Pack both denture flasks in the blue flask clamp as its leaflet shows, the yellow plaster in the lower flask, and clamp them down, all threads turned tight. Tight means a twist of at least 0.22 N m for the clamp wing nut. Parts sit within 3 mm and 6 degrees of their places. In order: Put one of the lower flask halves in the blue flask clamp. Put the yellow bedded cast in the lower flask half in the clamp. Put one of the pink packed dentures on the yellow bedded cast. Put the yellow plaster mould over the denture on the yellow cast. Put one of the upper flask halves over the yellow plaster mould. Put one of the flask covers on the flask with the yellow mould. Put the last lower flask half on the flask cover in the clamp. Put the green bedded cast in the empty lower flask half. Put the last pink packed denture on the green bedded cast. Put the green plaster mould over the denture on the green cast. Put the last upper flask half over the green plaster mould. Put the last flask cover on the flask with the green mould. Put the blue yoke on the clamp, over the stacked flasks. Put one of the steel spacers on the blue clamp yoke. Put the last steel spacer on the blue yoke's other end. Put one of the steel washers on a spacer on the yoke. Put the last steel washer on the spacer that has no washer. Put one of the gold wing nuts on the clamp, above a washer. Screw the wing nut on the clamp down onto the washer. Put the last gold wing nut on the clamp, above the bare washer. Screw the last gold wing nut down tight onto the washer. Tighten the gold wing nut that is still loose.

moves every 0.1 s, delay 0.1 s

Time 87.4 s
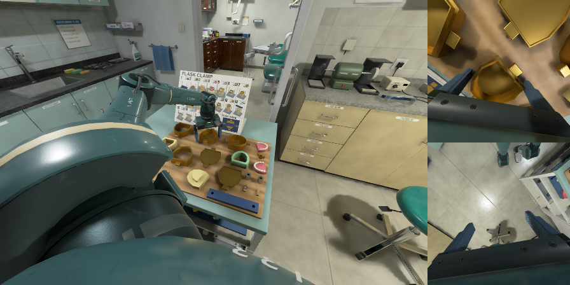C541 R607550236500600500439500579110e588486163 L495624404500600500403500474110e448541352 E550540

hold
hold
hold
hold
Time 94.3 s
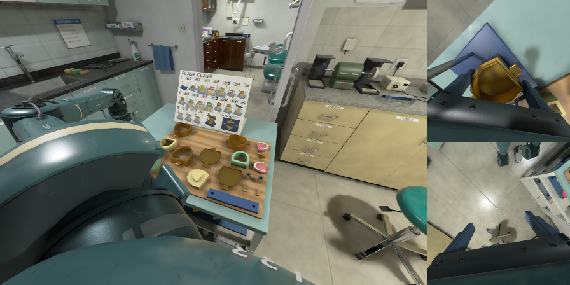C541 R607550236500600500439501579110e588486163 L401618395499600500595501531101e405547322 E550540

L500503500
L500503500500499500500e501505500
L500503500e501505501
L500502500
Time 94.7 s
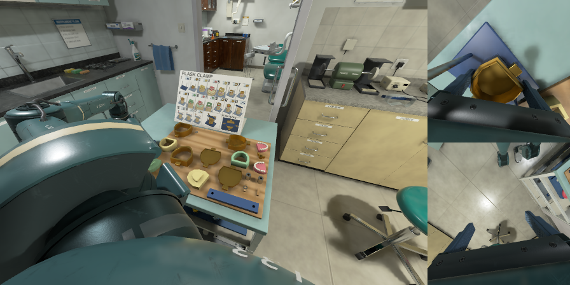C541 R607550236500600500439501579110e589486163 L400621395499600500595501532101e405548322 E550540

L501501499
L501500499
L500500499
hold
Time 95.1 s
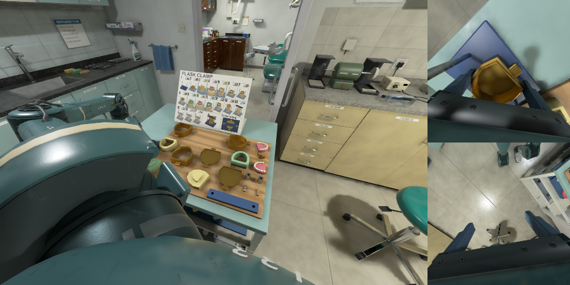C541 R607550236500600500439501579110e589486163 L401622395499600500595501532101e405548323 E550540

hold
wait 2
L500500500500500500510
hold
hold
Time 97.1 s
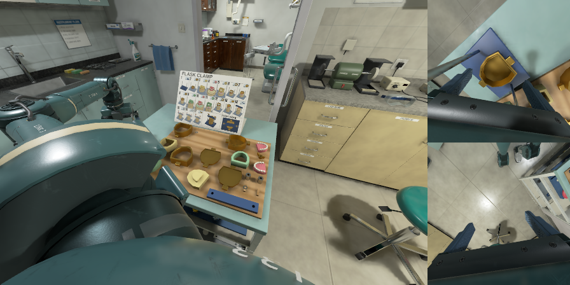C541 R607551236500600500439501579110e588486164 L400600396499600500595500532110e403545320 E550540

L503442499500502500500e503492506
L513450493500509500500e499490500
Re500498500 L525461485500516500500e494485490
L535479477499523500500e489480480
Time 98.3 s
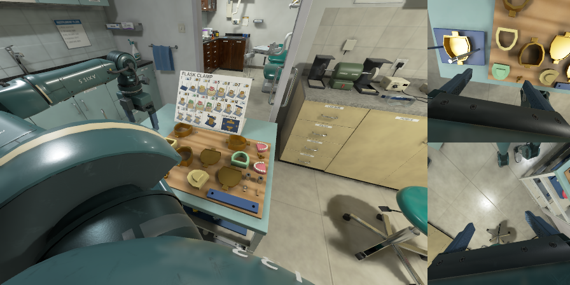C541 R607550236500600500439501579110e588486164 L437584371499600500587501451110e397535308 E550540

L543525472500527499500e502503505
L543525473500527499500e504505510
L543524473499527499500e507504516
L542524473499527499500e510502520
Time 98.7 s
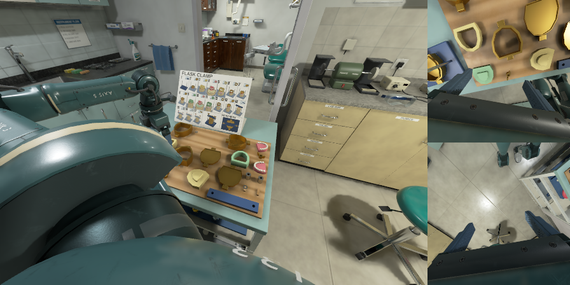C541 R607550236500600500439500579110e588486164 L457595358499600501558501418110e399535313 E550540

L542524473500527499500e512502523
L542524473500527499500e517504528
L542524474500526499500
L535524477499522500500
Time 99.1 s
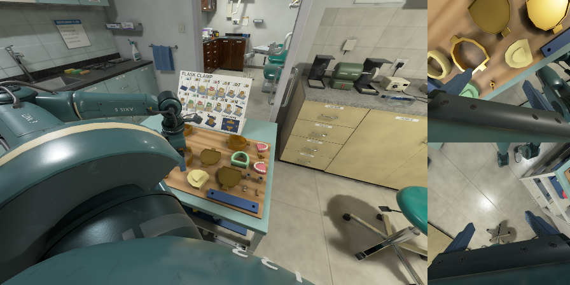C541 R607550236500600500439501579110e588486164 L475606346500600500521500402110e406537324 E550540

L526522483499517500500
L514516491500509499500
L505510497500503499500
L500505499
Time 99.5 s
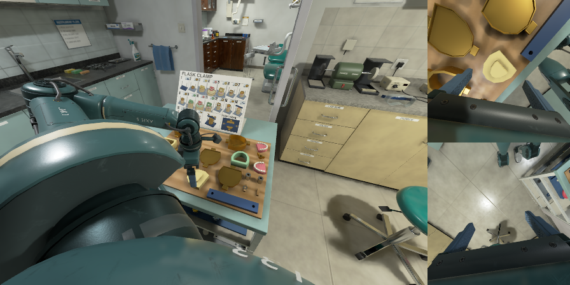C541 R607550236500600500439501579110e588486163 L484614340500600500500500400110e412538331 E550540

hold
hold
hold
hold
L501501501500500500460
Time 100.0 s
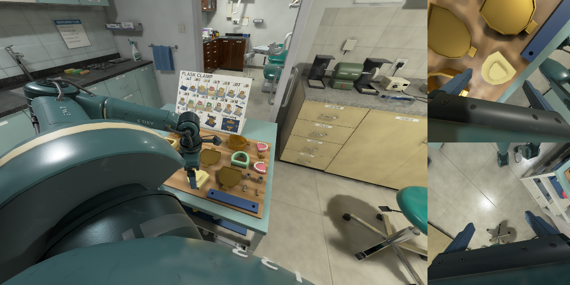C541 R607550236500600500439500579110e588486164 L484615340500600500500500400110e412538331 E550540

L501502501500500500460
L501505501500499500460
L501508501500499500460
L501511501500499500466
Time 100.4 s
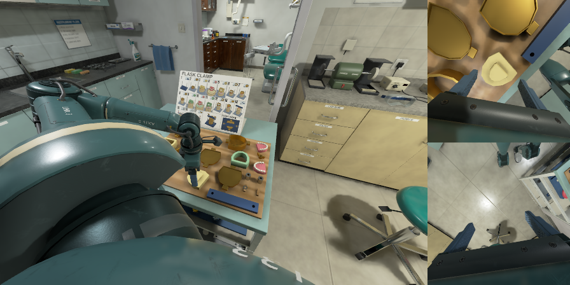C541 R607550236500600500439500579110e588486164 L484616340500600500501500400084e413539332 E550540

L501512500
L500510500
L500506500
hold
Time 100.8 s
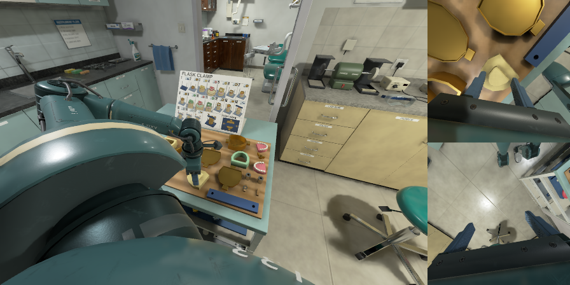C541 R607550236500600500439500579110e588486163 L484621340500600500502500400055e414539334 E550540

hold
hold
L500500500500500500481
hold
hold
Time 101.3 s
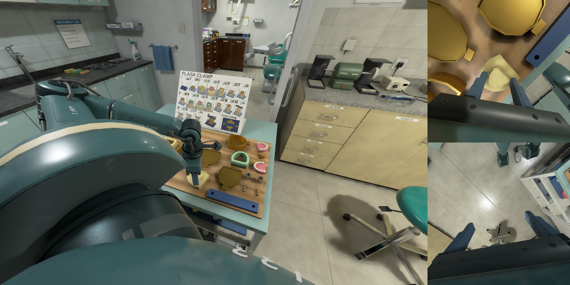C541 R607550236500600500439500579110e588486164 L484621340500600500502500400044e414539334 E550540

hold
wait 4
L500494500
L500486500
L496472503500498500500
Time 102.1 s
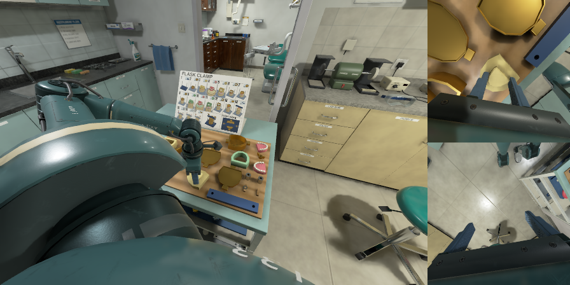C541 R607550236500600500439501579110e588486163 L484620340500600500502500400044e414539333 E550540

L491461506500494500500
L480458512500487500500e479496475
L469461518500481500500e477499469
L463463523500477500500e478498468
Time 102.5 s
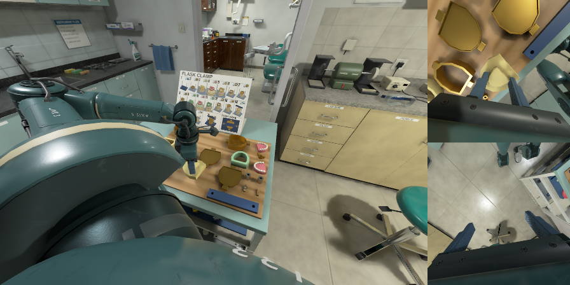C541 R607550236500600500439500579110e588486163 L478604344500600500515500401044e405537323 E550540

L461464524500475501500e482498472
L460465524500474501500e486501476
L460466524500475500500
L460466524500475500500
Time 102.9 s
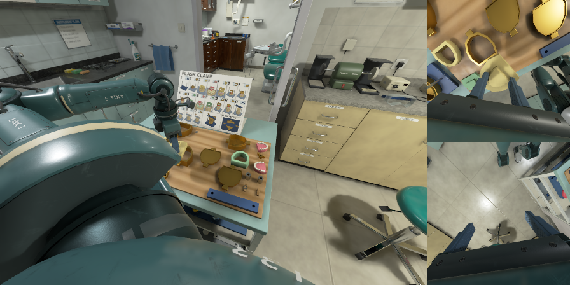C541 R607550236500600500439501579110e588486163 L462589354501600500550499413044e398537312 E550540

L460466525500474501500
L459469525500473501500
L458473526500473501500e498481492
L457477527501473501500e500476494
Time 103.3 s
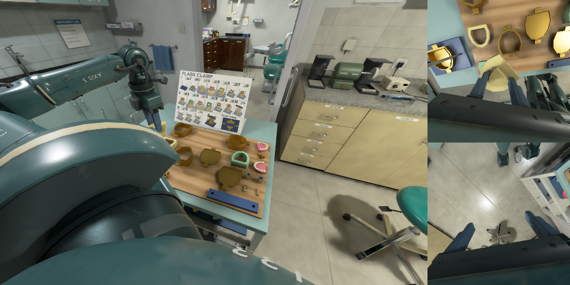C541 R607550236500600500439500579110e588486163 L447576364501600499576499435044e397536309 E550540

L456481527501472501500e501483497
L455487528501471500500e503486501
L454491528500471500500e505485505
L453494529500470500500
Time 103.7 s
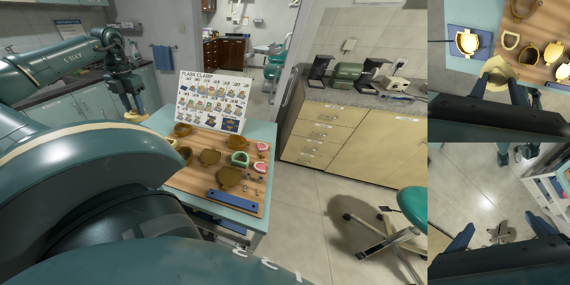C541 R607550236500600500439500579110e588486163 L426568377501600500597499476044e398526309 E550540

L454498529501470501500
L456507527501472501500
L461517524500475501500
L472530518500482501500
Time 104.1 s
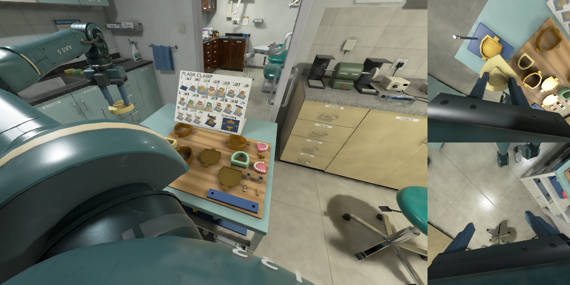C541 R607550236500600500439500579110e588486163 L407569389501600500598499518044e402525316 E550540

L483541511500490501500
L493545505501496501500e499512502
L498545501e498511501
L501545500500500500500e499511500
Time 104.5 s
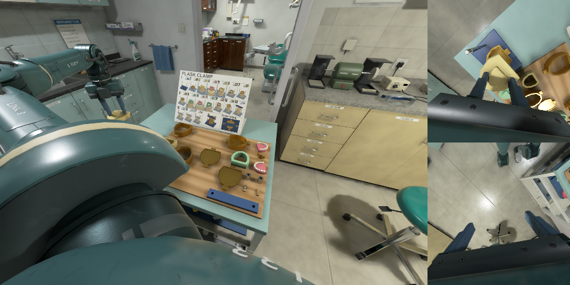C541 R607550236500600500439500579110e588486163 L401585393500600500595499532044e402529318 E550540

L500544500
L500538500
L500530499
L500519499
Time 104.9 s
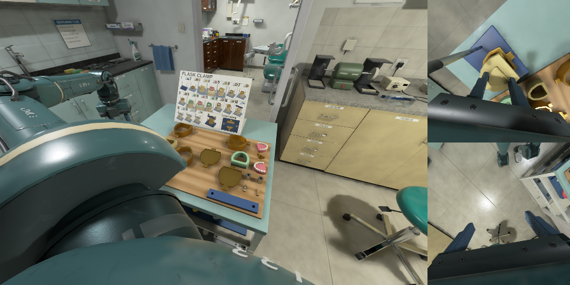C541 R607550236500600500439501579110e588486163 L401602393501600500595499532044e403533319 E550540

L500510500
hold
hold
hold
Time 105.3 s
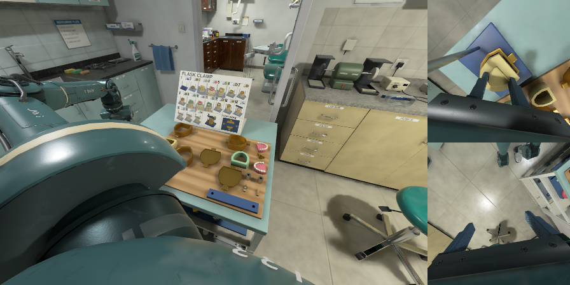C541 R607550236500600500439501579110e588486163 L401608393501600500595499532044e403534320 E550540

hold
hold
L500501499
L501503499
L501505499
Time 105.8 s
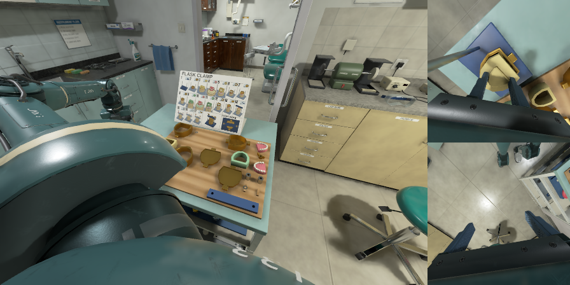C541 R607550236500600500439501579110e588486163 L401608393500600500595499532044e403534320 E550540

L500505500
L500505500
L500505500
L501505500
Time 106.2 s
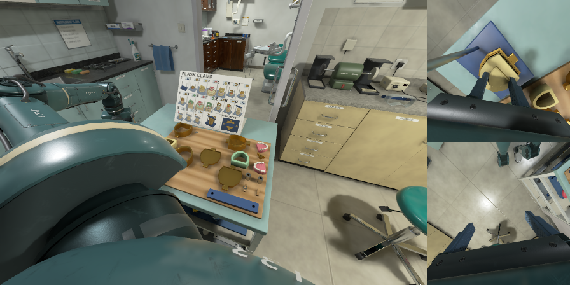C541 R607550236500600500439501579110e588486163 L401611393501600500595499532044e404534321 E550540

L500505500
L500505500
L500505500
L500505500
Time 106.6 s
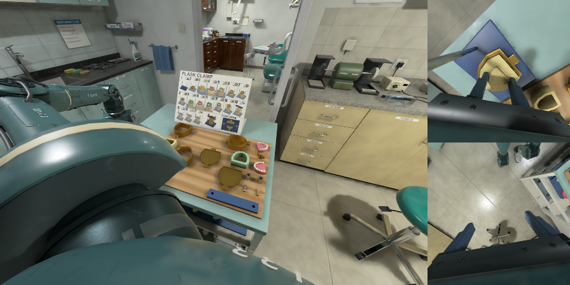C541 R607550236500600500439501579110e588486163 L401613393501600500595499532044e404535321 E550540

L500505500
L500505500
L500505500
L500505500
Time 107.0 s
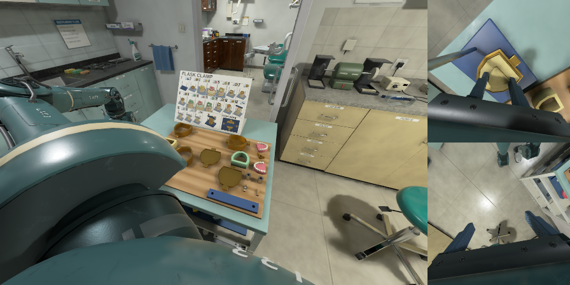C541 R607550236500600500439501579110e588486163 L401616393501600500595499532044e405535322 E550540

L500504500
L500503500
L500502500
L500502500
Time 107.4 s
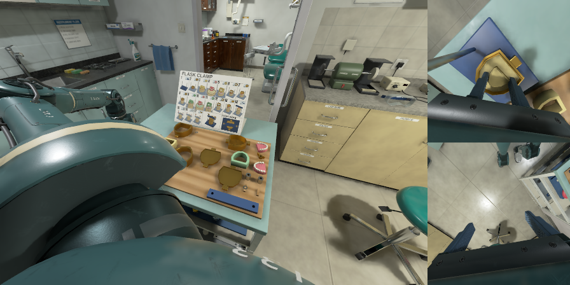C541 R607550236500600500439501579110e588486163 L401617393501600500595499532044e405535323 E550540

hold
hold
hold
L500501499500500500510
L500501499500500500506
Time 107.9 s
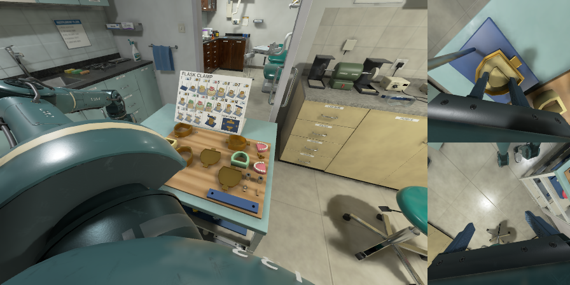C541 R607550236500600500439500579110e588486164 L401618393500600500595500532047e405535323 E550540

hold
hold
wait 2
L500491501
L500480501e496500495
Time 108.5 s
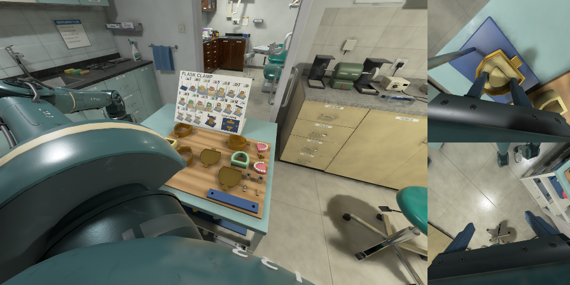C541 R607550236500600500439501579110e588486163 L401617393500600500595500532050e405535322 E550540

L500465500
L500451500
L499442499
L501440499
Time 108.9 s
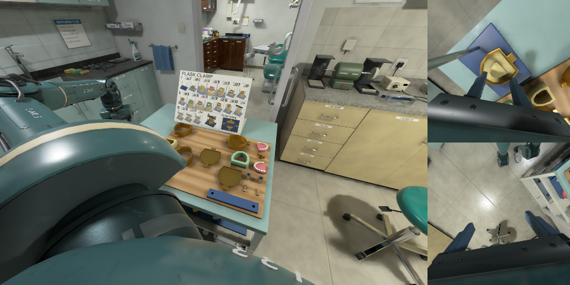C541 R607550236500600500439501579110e588486163 L401604393500600501595500532050e403533319 E550540

L504440500
L510444500499499500500e502493500
L529462499499497500500
L549482499499495500500
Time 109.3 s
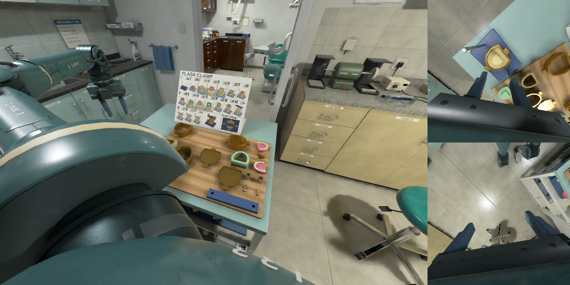C541 R607550236500600500439501579110e588486164 L404576393500600501594500533050e403527318 E550540

L560495499499493500500
L562501498500493500500
L561506497500493499500
L561509497500494499500
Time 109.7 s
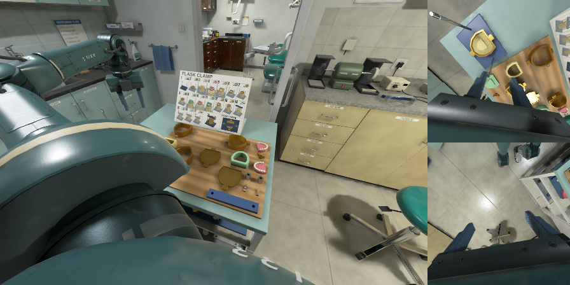C541 R607550236500600500439501579110e588486164 L425574392499600500591500541050e404527320 E550540

L560512498500494499500
L560515498499493500500
L559517498499493500500
L559518498500494499500
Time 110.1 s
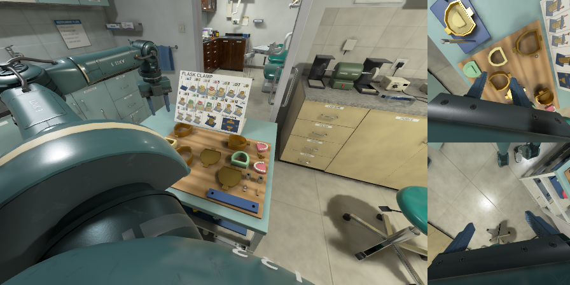C541 R607550236500600500439501579110e588486164 L454579390499600500586501550050e412532331 E550540

L558518498500494499500
L558517498500493499500
L559518498500493500500
L559517498500494500500
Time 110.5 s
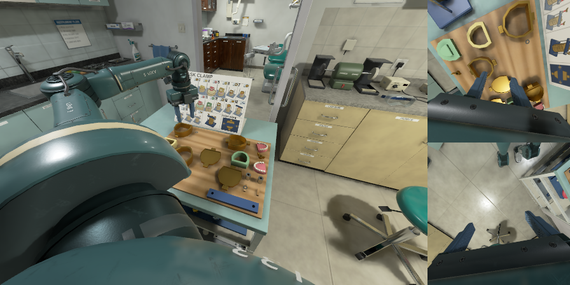C541 R607550236500600500439501579110e588486164 L479587389500600500581500559050e424541341 E550540

L559517498500494500500
L558517498500494499500e541518520
L558518498500493499500e543515517
L558517499501493500500e547518514
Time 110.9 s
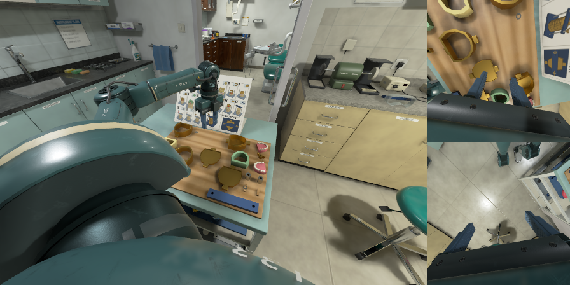C541 R607550236500600500439501579110e588486163 L504594387500600500575500566050e442549350 E550540

L558518498500494500500e550518511
L558517498500494500500
L559517498500494500500
L559518497500494500500
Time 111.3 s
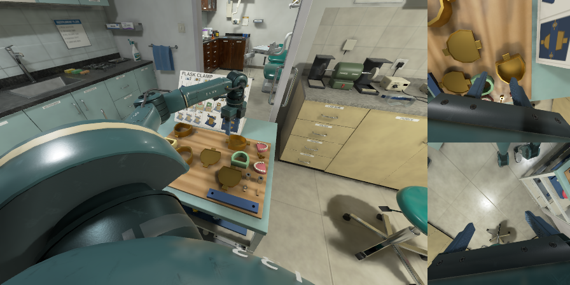C541 R607550236500600500439501579110e588486163 L529602386500600499569501573050e465556353 E550540

L558517498501494499500
L557517499501494499500
L548518499501494499500
L536518499501496500500
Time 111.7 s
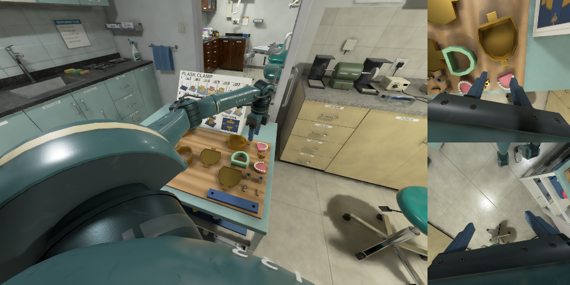C541 R607550236501600500439501579110e588486164 L551608385500600499563500578050e484558351 E550540

L520515500500498500500
L507510501
L500506501
hold
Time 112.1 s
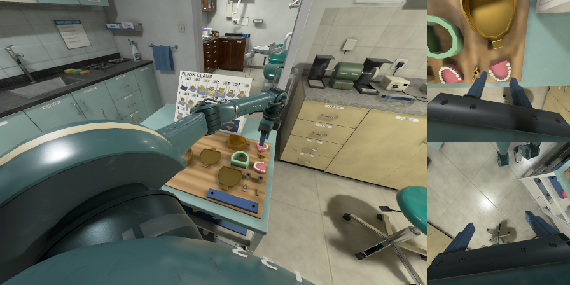C541 R607550236500600500439501579110e588486164 L561615384500600499559501580050e496559347 E550540

L500500500
hold
hold
hold
L499502501500499500520
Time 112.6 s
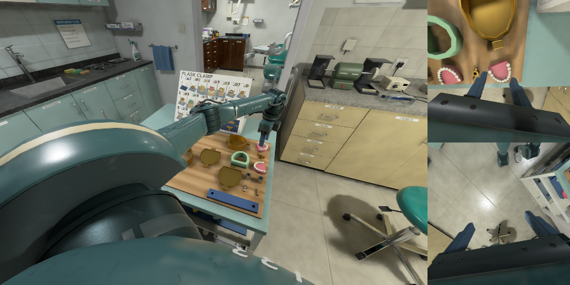C541 R607550236500600500439500579110e588486163 L561615384500600500560500580050e496560347 E550540

L499505501
L499511501
L500515500
L500517500
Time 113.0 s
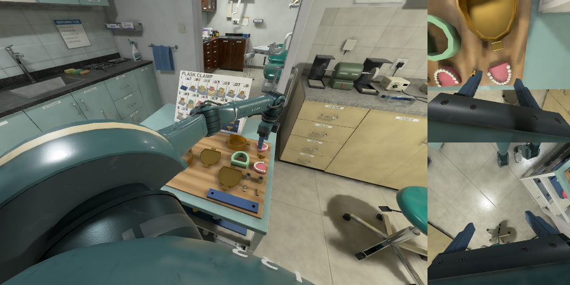C541 R607550236500600500439500579110e588486163 L560618385500600500559500581070e496560347 E550540

L500517500
L500512500
L500506500
L500502500
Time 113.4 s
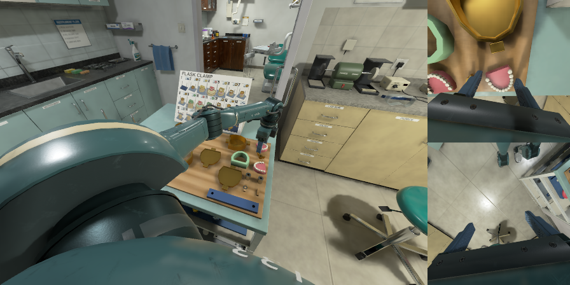C541 R607550236500600500439500579110e588486163 L560624385500600500559500581070e497563345 E550540

L500501500
hold
hold
L500500500500499500483
hold
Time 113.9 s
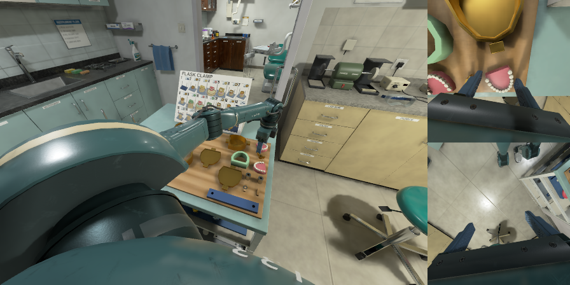C541 R607550236500600500439500579110e588486163 L560624385500600500558500581066e497563345 E550540

hold
hold
hold
hold
L500493500
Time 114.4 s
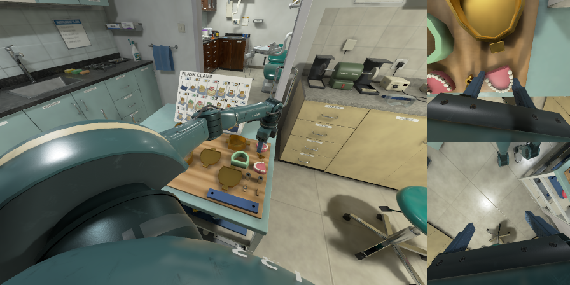C541 R607550236500600500439501579110e588486163 L560624385500600500558500581058e497563345 E550540

L499485500500501500500
L493473501500504500500
L483464501500507500500
L467466502500514500500
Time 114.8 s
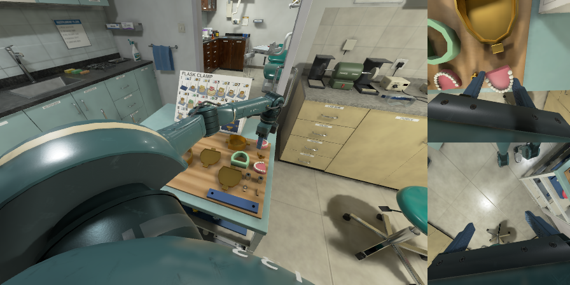C541 R607550236500600500439500579110e588486164 L557614385500600500563500578058e491560348 E550540

L453475502500520500500
L452483502500521500500
L459488501499518500500
L473493500499512501500
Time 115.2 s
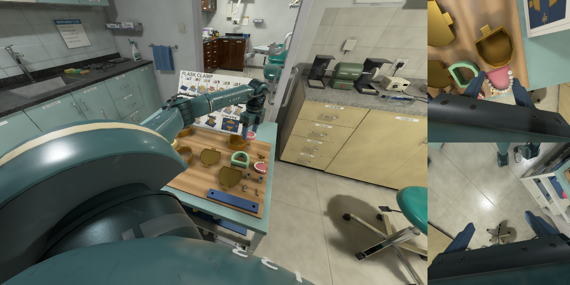C541 R607550236500600500439500579110e588486163 L539605386500600500582499558058e471557353 E550540

L486496500499506501500
L495499501500502500500
hold
hold
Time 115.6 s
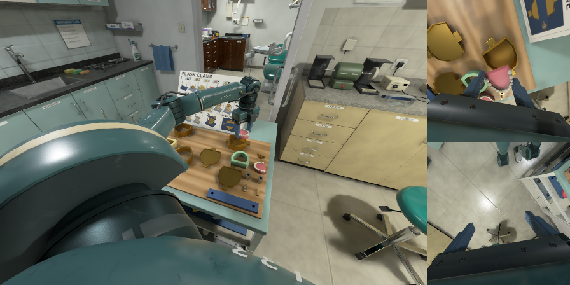C541 R607550236500600500439500579110e588486163 L535605386500600500585500553058e468556353 E550540

L500500500
B500501500
B498505504
B494512509
B490521515
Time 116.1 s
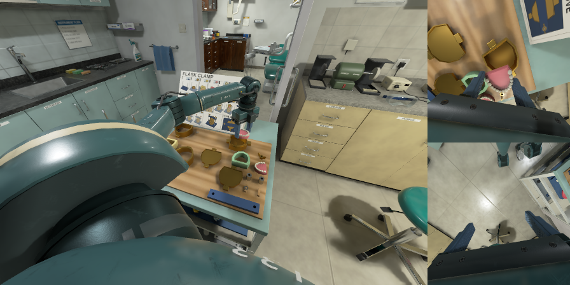C540 R607550236500600500439500579110e588486164 L535605386500600500585500553058e467556353 E550540

B487527520
B486529522
B486527520
B489523516
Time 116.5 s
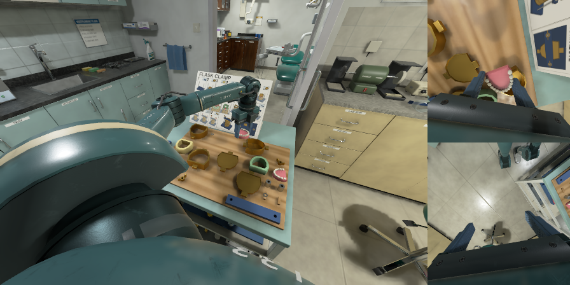C541 R607550236500600500439501579110e588486163 L535605386500600500585500553058e468556353 E550540

B493515511
B497506505
hold
hold
